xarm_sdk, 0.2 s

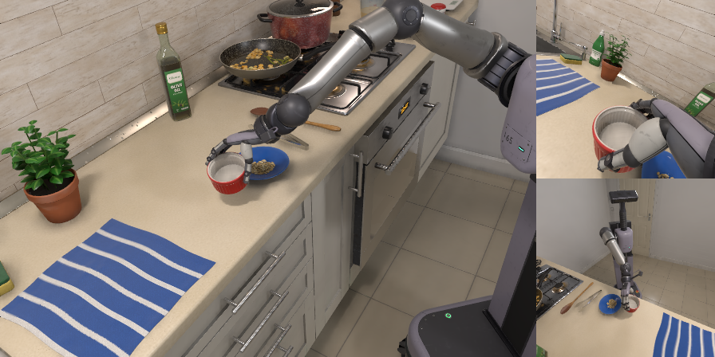R 714 -140 93, 40 25 -88, 74 -65 16, 81, tips 12 -4 104, 18 94 101, 3 90 106, -11 87 103. Camera 743 708 695, -11 -79 -60, -98 19 -8
arm.set_servo_cartesian([713.6, -140.0, 93.5, 169.9, -26.5, 53.1])
arm.set_gripper_position(850)
arm.move_thumb(11.7, -4.1, 104.0)
arm.move_index(18.0, 94.0, 101.0)
arm.move_middle(3.1, 89.7, 106.1)
arm.move_ring(-10.6, 86.6, 103.4)

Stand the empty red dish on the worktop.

arm.set_servo_cartesian([729.9, -117.6, 77.5, 171.8, -38.3, 48.6])
arm.set_gripper_position(720)
arm.move_thumb(9.0, 13.7, 105.0)
arm.move_index(15.8, 80.5, 104.9)
arm.move_middle(4.8, 72.7, 106.9)
arm.move_ring(-9.3, 79.2, 104.5)
